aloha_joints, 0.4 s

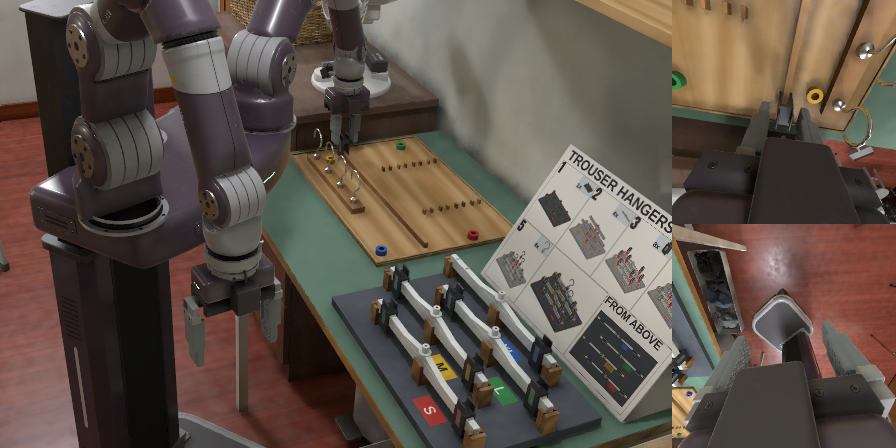R joints 20 4 27 124 0 25 11, 309 -277 212, 0 0 -100, -52 -85 0, 94. L joints 95 45 32 74 0 29 -134, 26 625 60, 0 0 -100, -63 -78 0, 36. Torso joints 768. Base. Camera 780 -980 931, -36 76 -53, 89 46 6
[1.650, 0.791, 0.554, 1.290, 0.000, 0.507, -2.331, 0.39, 0.346, 0.067, 0.479, 2.170, 0.004, 0.429, 0.199, 1.00, 0.768, 0.000, 0.000, 0.000]

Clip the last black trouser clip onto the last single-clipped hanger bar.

[1.648, 0.790, 0.556, 1.291, -0.011, 0.502, -2.312, 0.00, 0.345, 0.067, 0.479, 2.171, 0.004, 0.429, 0.201, 1.00, 0.768, 0.000, 0.000, 0.000]
